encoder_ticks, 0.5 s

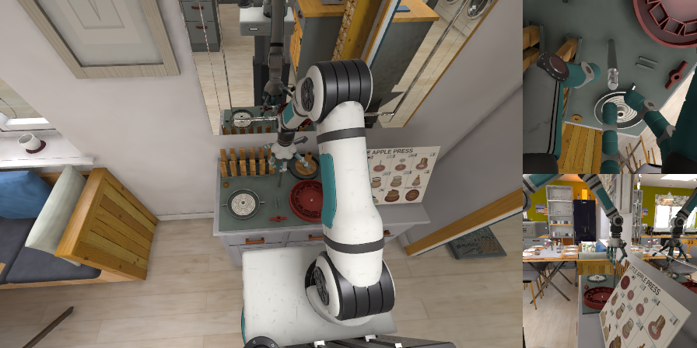R joints -3 45 100 0 34 -140, 599 32 205, 0 0 -100, -81 59 0, 36, tips 0 -29 146, 112 -36 129, 14 20 146, -15 20 146, -112 -36 129. Torso joints 929. Base. Camera 14 181 1017, 55 -5 -83, -9 -100 0
2010,2564,3191,2046,2436,453,36,0,-29,146,112,-36,129,14,20,146,-15,20,146,-112,-36,129,929,0,0,2048

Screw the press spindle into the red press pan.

2008,2583,3189,2046,2420,454,27,0,-24,147,112,-37,129,12,15,147,-12,15,147,-112,-37,129,929,0,0,2048
